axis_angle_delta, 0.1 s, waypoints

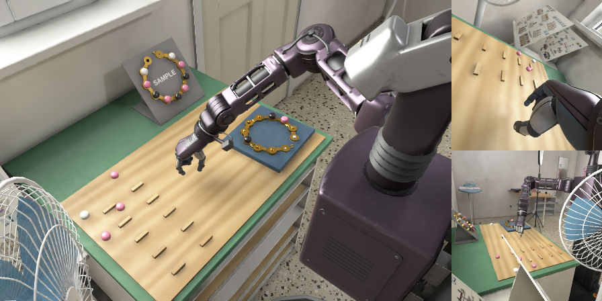R 507 -62 62, -2 -2 -100, 58 82 -2, 20, tips 12 17 105, 13 62 106, 6 36 62, -8 33 55, -18 33 49. Base. Camera 18 370 793, 45 -54 -71, -77 -64 0

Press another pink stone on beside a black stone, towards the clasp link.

position: 1.0 5.8 0.0; rotation: -0.18 -0.17 0.97 0.6; gripper: 2.0; thumb: 0.0 0.0 0.0; index: 0.0 0.0 0.0; middle: 0.0 0.0 0.0; little: 0.0 0.0 -0.2
base: 0.0 0.0 0.0
